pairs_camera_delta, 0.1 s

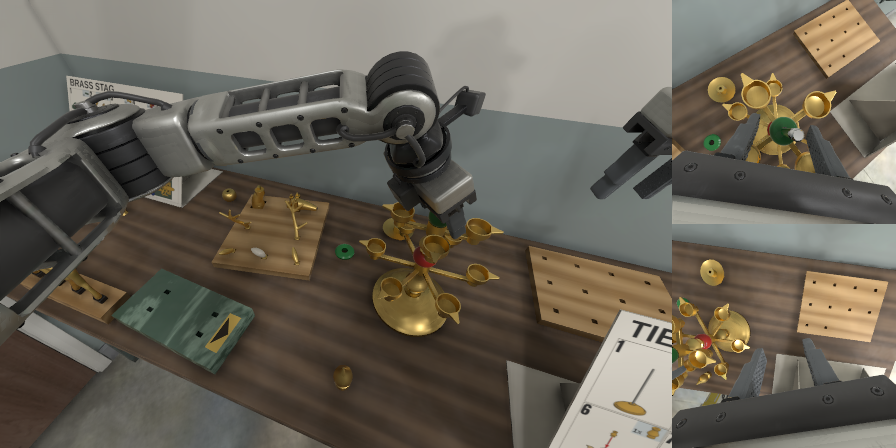R 373 -47 354, 0 57 82, 100 -1 1, 48. L 155 -15 408, 47 47 75, 39 65 -65, 60. Base. Head 8 45. Camera 529, 0 -71 -71

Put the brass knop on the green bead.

R: position x=+0 y=+0 z=+0 | L: position x=-11 y=-11 z=-18 | base forward=+0 left=+0 turn_left=+0.0
